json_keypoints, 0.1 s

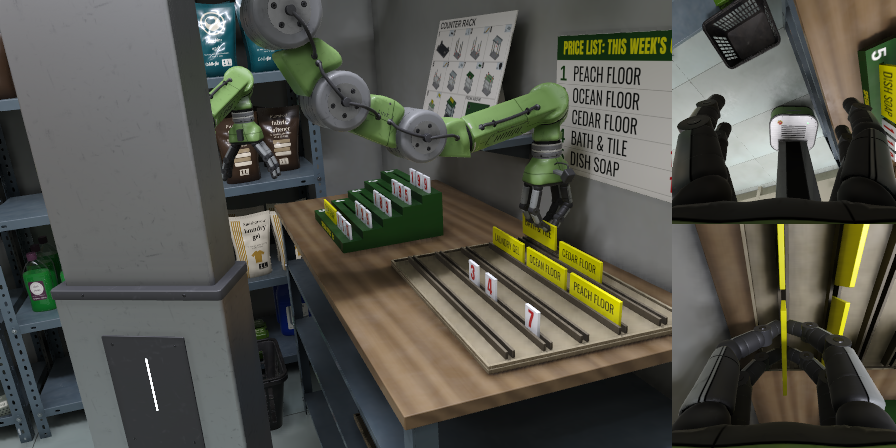R 368 -659 89, 0 -1 -100, -40 92 -1, 0, tips 19 -8 146, 18 8 146, -18 8 146, -18 -8 146. L 639 101 167, 0 0 -100, 0 -100 0, 126, tips 18 74 147, 18 -74 147, -18 -74 147, -18 74 147. Base. Camera -842 -469 503, 93 21 -31, 19 -98 -9
{"right": {"points": [368.3, -657.5, 208.8, 372.4, -667.7, 88.8, 364.3, -649.4, 88.7], "thumb": [18.5, -7.8, 145.8], "index": [18.4, 8.2, 145.8], "middle": [-18.4, 7.9, 146.1], "ring": [-18.4, -8.2, 145.8]}, "left": {"points": [639.4, 101.2, 287.3, 639.2, 28.4, 167.2, 639.3, 174.5, 167.5], "thumb": [18.4, 74.0, 146.6], "index": [18.4, -74.1, 146.5], "middle": [-18.4, -74.1, 146.5], "ring": [-18.4, 74.1, 146.5]}, "base": [0.0, 0.0, 0.000]}

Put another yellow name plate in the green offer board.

{"right": {"points": [368.3, -657.2, 213.7, 372.1, -667.0, 93.8, 364.1, -648.7, 93.7], "thumb": [18.5, 8.7, 136.8], "index": [18.4, -15.4, 132.3], "middle": [-18.4, -16.7, 132.4], "ring": [-18.4, 15.4, 132.7]}, "left": {"points": [639.3, 101.1, 287.2, 639.1, 28.3, 167.1, 639.2, 174.4, 167.4]}, "base": [0.0, -0.3, 0.000]}
